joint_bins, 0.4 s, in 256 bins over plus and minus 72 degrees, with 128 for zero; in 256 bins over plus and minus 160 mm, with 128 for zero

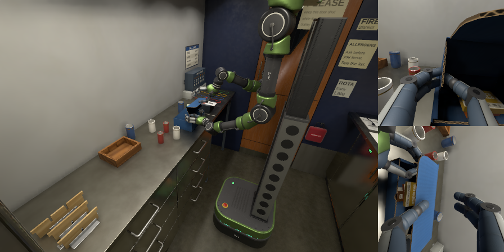R joints -32 -6 118 -4 -95 12, 503 4 1117, 80 28 -54, 51 18 84, 47, tips 0 -32 145, 12 33 146, -12 33 146. L joints -10 -11 71 131 -42 -49, 541 103 999, 100 -2 0, -2 -100 0, 0, tips 0 10 145, 12 -5 145, -12 -6 144. Torso joints 839. Base. Camera 36 1093 1580, 38 -77 -51, -89 -45 2

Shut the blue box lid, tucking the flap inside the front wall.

130 130 116 129 136 127 108 128 126 128 128 128 128 128 128 128 128 128 128 128 128 128 0 128 128 128 128 128 128 128 128 128 128 128 128 128
